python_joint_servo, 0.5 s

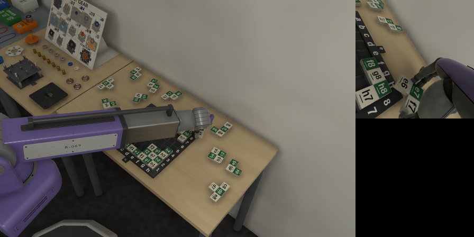R joints 38 77 160 36 -58 -70, 647 -342 858, 3 -1 -100, 96 29 2, 55, tips 15 12 122, 24 81 123, 7 81 123, -8 28 64, -17 31 57. Torso joints 702. Base. Camera -172 -684 1907, 59 32 -74, 50 -87 2
arm.servo_j([0.669, 1.343, 0.160, 0.635, -1.010, -1.229])
arm.gripper.move(0.055)
arm.move_thumb(0.015, 0.012, 0.122)
arm.move_index(0.024, 0.081, 0.123)
arm.move_middle(0.007, 0.081, 0.123)
arm.move_ring(-0.008, 0.028, 0.064)
arm.move_little(-0.017, 0.031, 0.057)
torso.move(0.702)
base.move(0.000, 0.000, 0.000)

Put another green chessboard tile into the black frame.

arm.servo_j([0.588, 1.336, 0.175, 0.666, -1.460, -1.826])
arm.gripper.move(0.040)
arm.move_thumb(0.015, 0.024, 0.121)
arm.move_index(0.024, 0.074, 0.123)
arm.move_middle(0.007, 0.074, 0.122)
arm.move_ring(-0.008, 0.028, 0.063)
arm.move_little(-0.016, 0.031, 0.057)
